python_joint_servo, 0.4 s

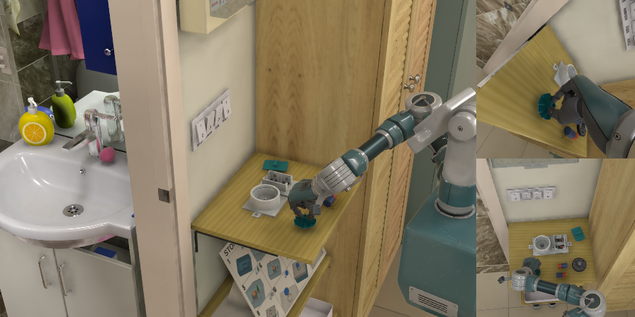R joints 99 54 -109 129 -134 82 -109, 485 -172 41, 2 -31 -95, 100 8 0, 2, tips 15 34 124, 17 59 126, 6 43 71, -10 40 62, -21 39 56. Torso joints 626. Base. Camera -216 1143 1155, 49 -69 -53, -82 -57 -1
arm.servo_j([1.726, 0.937, -1.906, 2.252, -2.347, 1.434, -1.895])
arm.gripper.move(0.002)
arm.move_thumb(0.015, 0.034, 0.124)
arm.move_index(0.017, 0.059, 0.126)
arm.move_middle(0.006, 0.043, 0.071)
arm.move_ring(-0.010, 0.040, 0.062)
arm.move_little(-0.021, 0.039, 0.056)
torso.move(0.626)
base.move(0.000, 0.000, 0.000)

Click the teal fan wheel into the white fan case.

arm.servo_j([1.807, 0.851, -1.860, 1.975, -2.193, 1.393, -2.044])
arm.gripper.move(0.000)
arm.move_thumb(0.017, 0.049, 0.119)
arm.move_index(0.019, 0.044, 0.120)
arm.move_middle(0.006, 0.044, 0.066)
arm.move_ring(-0.010, 0.041, 0.058)
arm.move_little(-0.021, 0.040, 0.053)
torso.move(0.625)
